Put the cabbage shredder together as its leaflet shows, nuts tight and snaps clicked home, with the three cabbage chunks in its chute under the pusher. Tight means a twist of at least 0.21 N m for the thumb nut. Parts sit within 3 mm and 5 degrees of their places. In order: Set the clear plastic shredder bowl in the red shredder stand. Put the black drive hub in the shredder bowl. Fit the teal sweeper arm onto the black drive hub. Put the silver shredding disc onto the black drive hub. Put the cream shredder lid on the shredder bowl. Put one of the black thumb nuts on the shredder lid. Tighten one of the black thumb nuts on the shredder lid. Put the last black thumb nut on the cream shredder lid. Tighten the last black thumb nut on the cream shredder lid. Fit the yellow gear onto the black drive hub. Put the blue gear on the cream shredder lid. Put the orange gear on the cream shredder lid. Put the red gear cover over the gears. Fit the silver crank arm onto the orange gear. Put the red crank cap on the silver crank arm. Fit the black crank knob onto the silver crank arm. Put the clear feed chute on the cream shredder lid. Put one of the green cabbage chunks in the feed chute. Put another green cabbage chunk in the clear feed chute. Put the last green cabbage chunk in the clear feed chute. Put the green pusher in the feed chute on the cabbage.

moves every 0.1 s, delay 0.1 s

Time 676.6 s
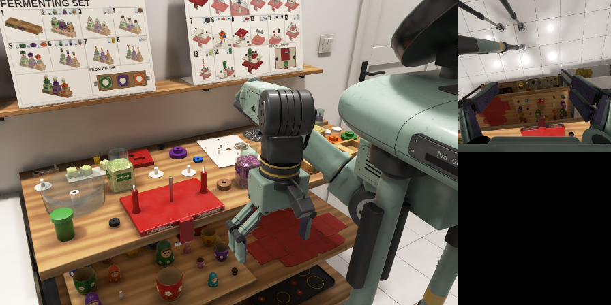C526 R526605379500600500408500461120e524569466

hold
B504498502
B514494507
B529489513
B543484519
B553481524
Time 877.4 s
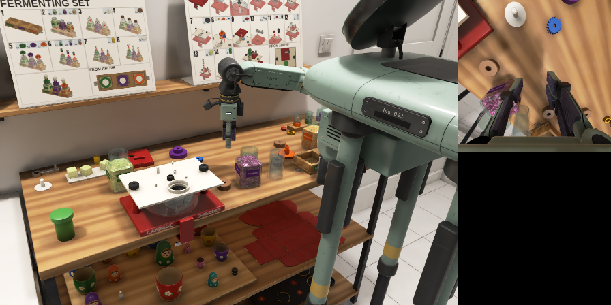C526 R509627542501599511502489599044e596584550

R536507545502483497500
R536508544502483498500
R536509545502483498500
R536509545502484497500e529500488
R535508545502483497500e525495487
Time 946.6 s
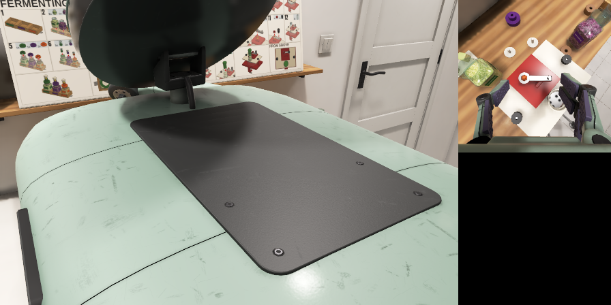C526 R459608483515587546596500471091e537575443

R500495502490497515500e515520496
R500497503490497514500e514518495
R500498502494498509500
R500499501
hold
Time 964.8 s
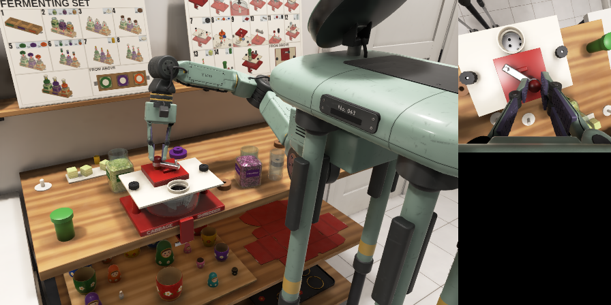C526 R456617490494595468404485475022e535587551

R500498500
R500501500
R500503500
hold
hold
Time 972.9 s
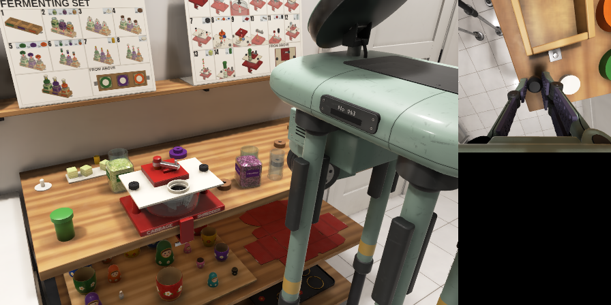C526 R659648583490599497472500596025e647596496

hold
hold
R500488500
R499474500
R495463500501499500500
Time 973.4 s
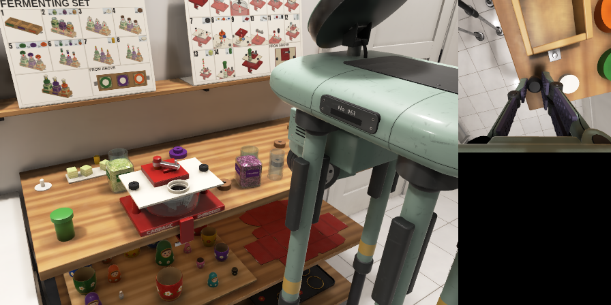C526 R659646583490599497472500596025e647596496

R489461498502499500500
R478461494502499500500
R466464488502498500500
R456473483502498501500e502482477
R451482479502498502500
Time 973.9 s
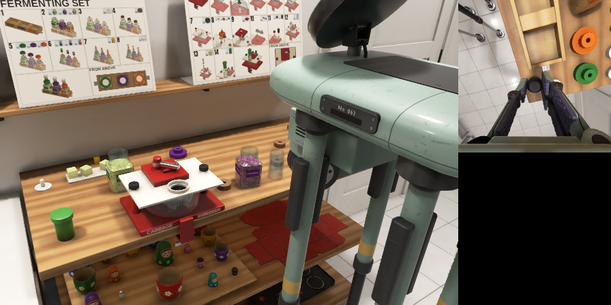C526 R646625579491600501470496595025e646584490

R449488477501498502500
R447490476501498502500
R448492475501498502500
R449492474500498502500
R448492473499498502500
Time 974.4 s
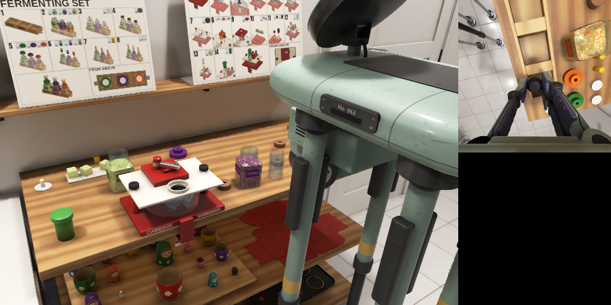C526 R619620567490599504466493594025e647580480

R449491473499498501500e500499495
R450491472499498501500e501503499
R450491471499498501500
R450492471498498501500
R450492471e497498510
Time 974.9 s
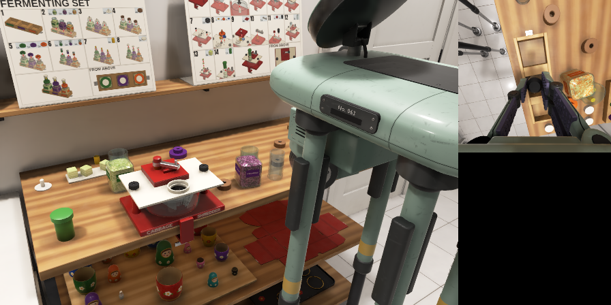C526 R593616553489599502463494593025e646577478

R450492471498498501500e498501515
R450492471498498501500e495497518
R450492471498498500500e494498525
R449492470499498500500e491495526
R450493471499498501500e489495530
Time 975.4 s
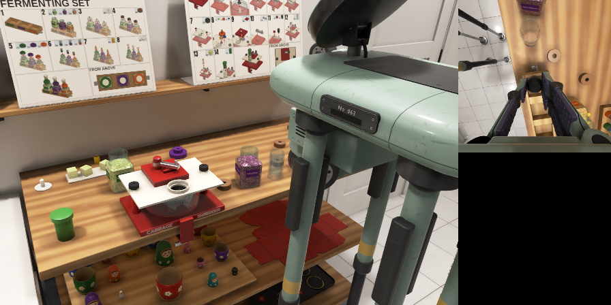C526 R567611539490600500460496592025e644576488

R451494471498498501500e485495536
R450494471498498501500e481498545
R450495471498498500500e475496549
R449495471e467498555
R448495471499498500500e460494554
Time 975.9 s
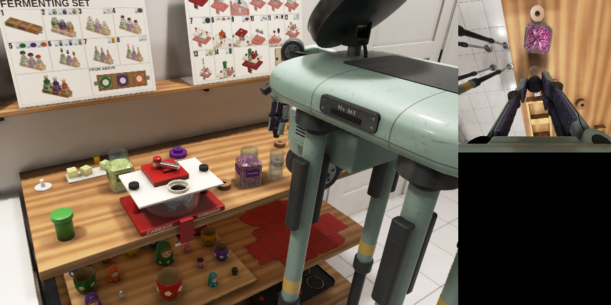C526 R544609526491600498457498590025e636573505

R449496471499498501500e453494551
R450496471499498501500e449492546
R449496471499498501500e440495547
R448496472499498501500e432499546
R449496472499498501500e426504542
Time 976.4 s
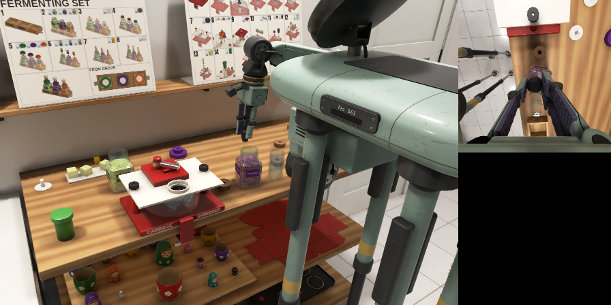C526 R518607512492600497454499589025e612569531

R449497471499498501500e425502532
R449497472499498501500e425500521
R448497472499497500500e424501514
R448497472e424503508
R450498473500498501500e428506503
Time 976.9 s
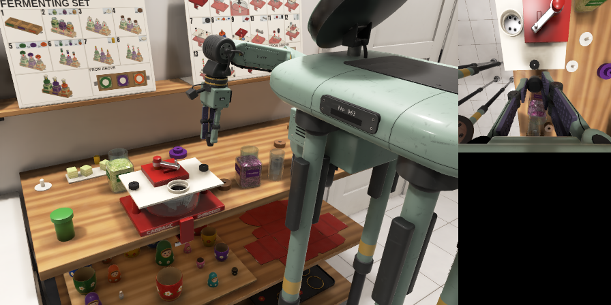C526 R491605498493600495451501587025e573569547

R453498474500498502500e438503497
R461498479500498501500
R477499488
hold
hold
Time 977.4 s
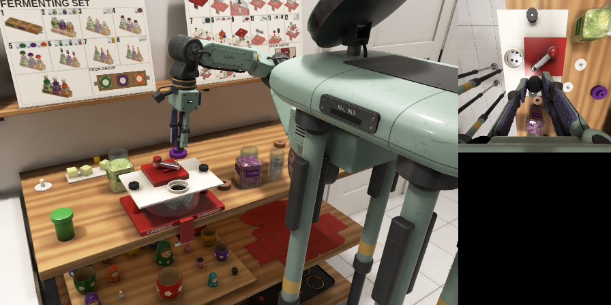C526 R473604488493600495448500586025e546568546

hold
hold
hold
R496506498
R493513496
R492516496e488515504
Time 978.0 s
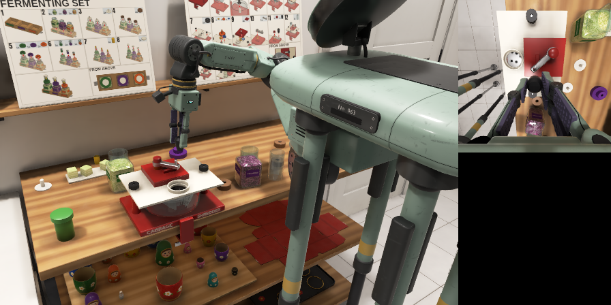C526 R473605488492600495448500586025e546569546

R494514497499500501500e485522506
R496508498e490516505
Re496505501
hold
R500500500
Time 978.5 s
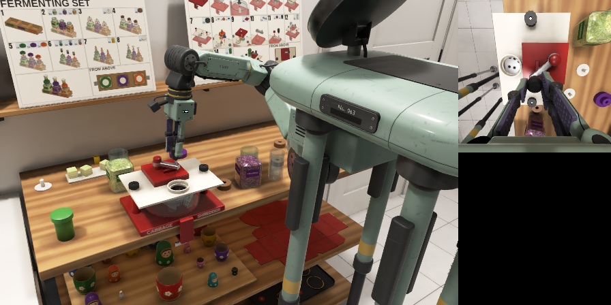C526 R470610487491599494448500586025e541575548

hold
R500502500
R500503500
R500504500
R500505500
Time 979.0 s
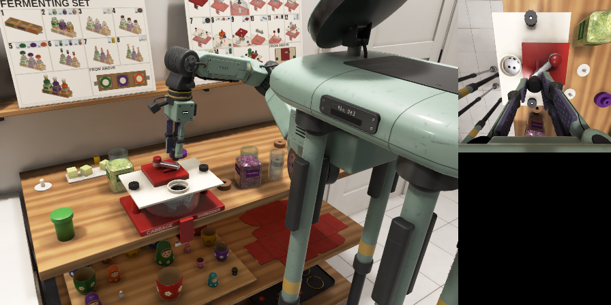C526 R470611487491599494448500586025e541575548

R500506500
R500500500
hold
hold
hold
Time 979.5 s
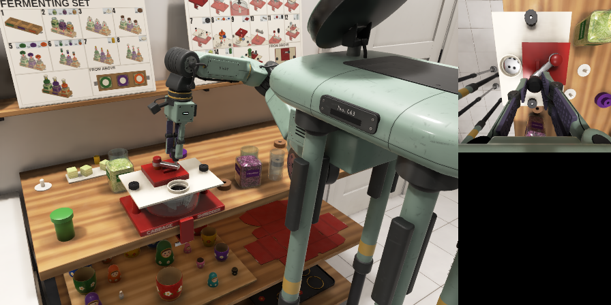C526 R470612487491599494448500586025e541575548

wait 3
R499501501
R499502501
R500503500
R500503500
R500503500
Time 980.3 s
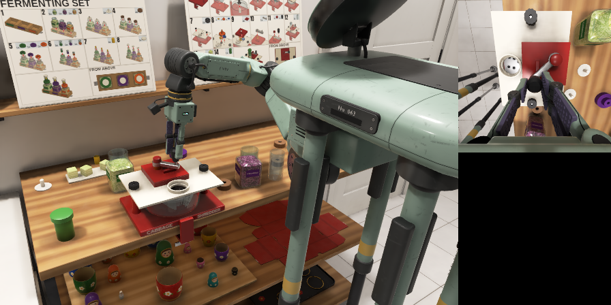C526 R470612487491599494448500586025e541576548

R500502500
R500502500
R500503500
R500503500
R500503500
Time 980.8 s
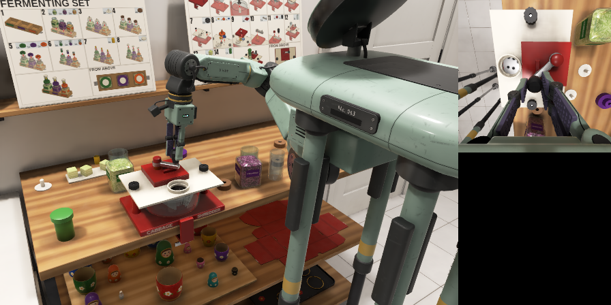C526 R470614487491599494448500586025e541576548

R500503500
R500503500
R500503500
R500503500
hold
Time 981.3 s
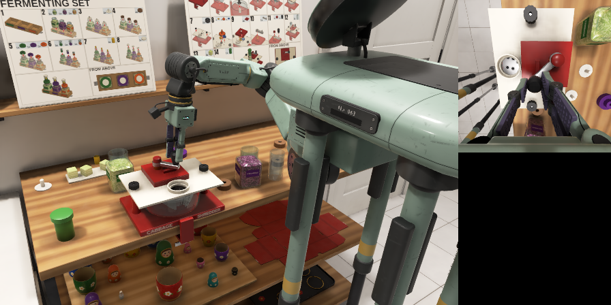C526 R470615487491599494448500586025e541577548

R499503500
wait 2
R499503501
R500503501
R500502500
hold
R499503499
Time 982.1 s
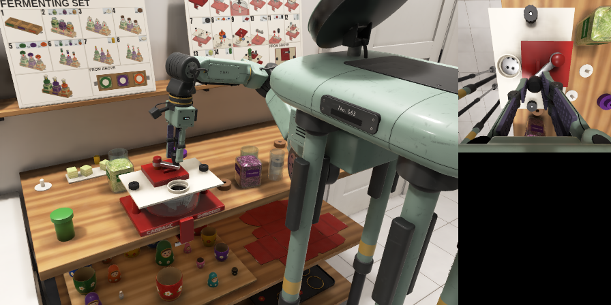C526 R470615487491599494448500586025e541577549

hold
R498503499
hold
R497503501
R498503502
hold
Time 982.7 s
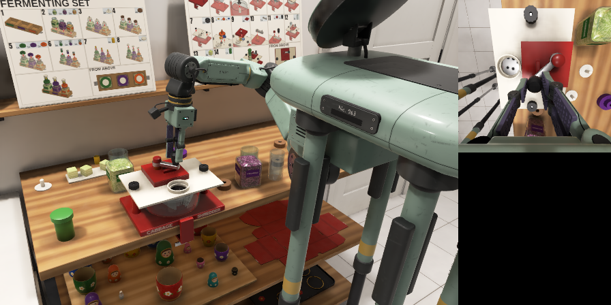C526 R470615487491599494448501586025e541577548

R499503502
R499502503
R500503503
R501503502
R501503500
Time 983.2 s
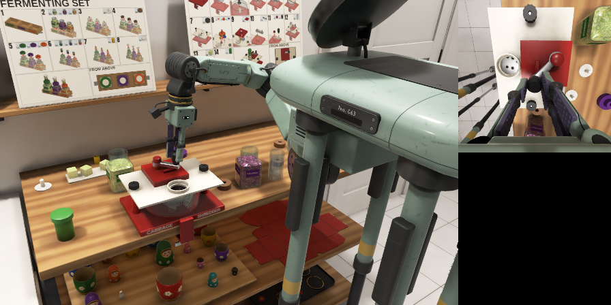C526 R470615487491599494448501586025e541577549

R500502499
R500502498
R501503497
R501503496
R499503498
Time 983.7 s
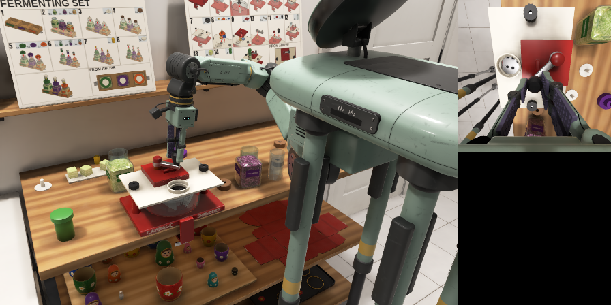C526 R470615487491599495449500586025e541577549

R499502500
R499503501
R499503501
hold
R500503500
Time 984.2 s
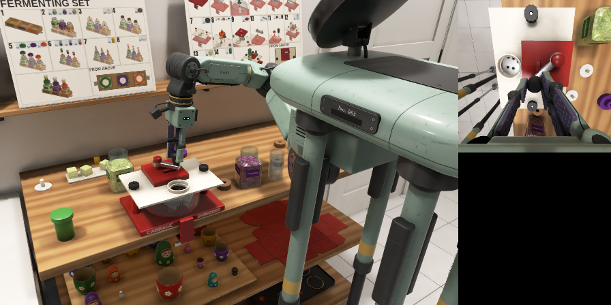C526 R470615487491599494448500586025e541577549

R500503499
R499503498
R498503498
hold
R498503499
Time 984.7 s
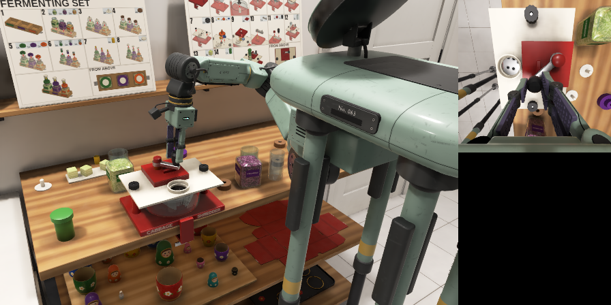C526 R470615486491599494448500586025e541577548

R497503500
hold
R497503501
R497503502
R497503503
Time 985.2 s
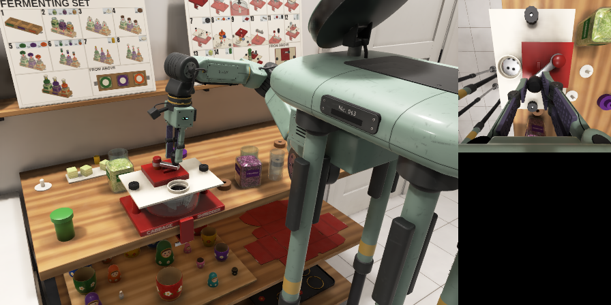C526 R470615486492599494448501586025e540577548

R497503504
R496503504
R496503505
R497503503
R499503502
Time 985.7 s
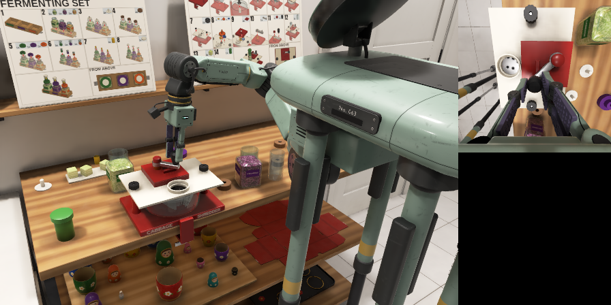C526 R470615487492599494448501585025e541577548

R500503500501500501500
R501502500
R502502500
R502503499
hold
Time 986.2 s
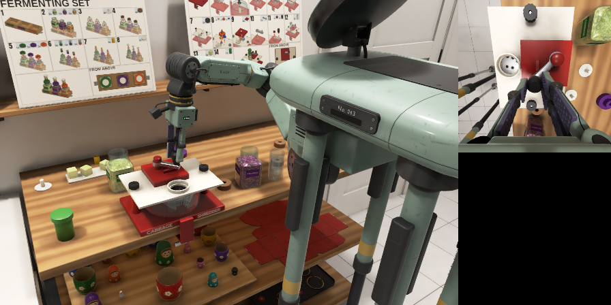C526 R470615487491599495448500585025e542577549

R501503500500499499500
hold
hold
R500503500
hold
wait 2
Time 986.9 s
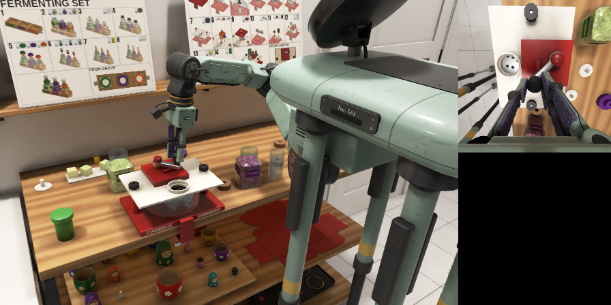C526 R471615487491599494447500585025e542577549

R501503501
hold
R502503501
R502503501
R503503501
R503503501
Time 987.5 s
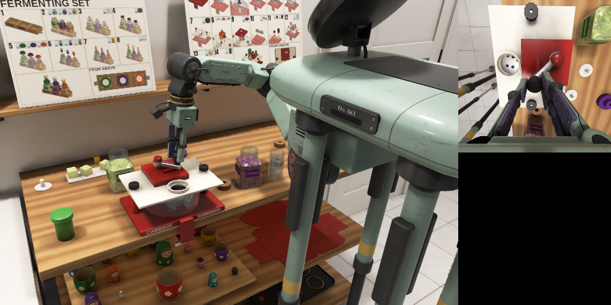C526 R471615488491599494447500585025e542577549

R503503501
R503503500
R503503499
R504502498
hold
